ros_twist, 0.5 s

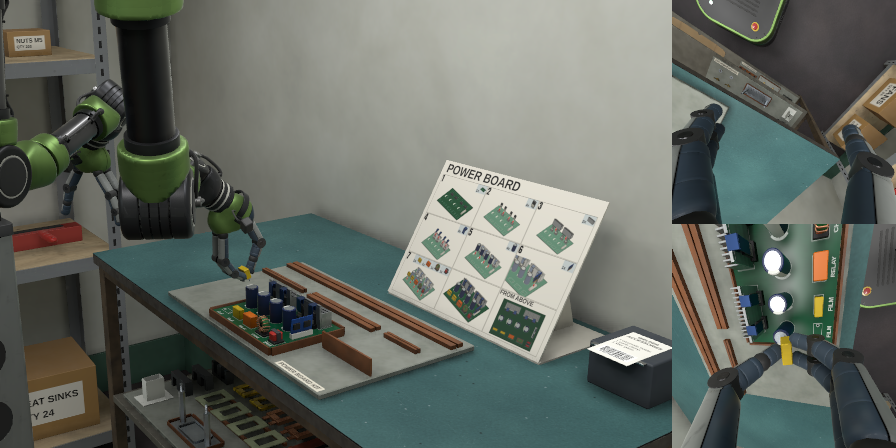R 464 97 103, 23 -3 -97, -96 13 -24, 6, tips 0 -9 145, 12 14 147, -12 14 147. L 323 412 175, 0 0 -100, -35 94 0, 126, tips 0 75 145, 12 -74 147, -12 -74 147. Base. Camera -493 -1193 654, 65 71 -28, 73 -68 0

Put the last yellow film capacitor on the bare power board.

right_twist: {linear: {x: -0.038, y: 0.011, z: -0.080}, angular: {x: 0.00, y: 0.00, z: 0.00}}
right_gripper: {position: 0.000}
right_thumb: {thumb_x: 0.000, thumb_y: 0.000, thumb_z: 0.000}
right_index: {index_x: 0.000, index_y: 0.000, index_z: 0.000}
right_middle: {middle_x: 0.000, middle_y: 0.000, middle_z: 0.000}
left_twist: {linear: {x: 0.000, y: 0.000, z: 0.000}, angular: {x: 0.00, y: 0.00, z: 0.00}}
left_gripper: {position: 0.126}
left_thumb: {thumb_x: 0.000, thumb_y: 0.000, thumb_z: 0.000}
left_index: {index_x: 0.000, index_y: 0.000, index_z: 0.000}
left_middle: {middle_x: 0.000, middle_y: 0.000, middle_z: 0.000}
cmd_vel: {linear: {x: 0.000, y: 0.000}, angular: {z: 0.000}}
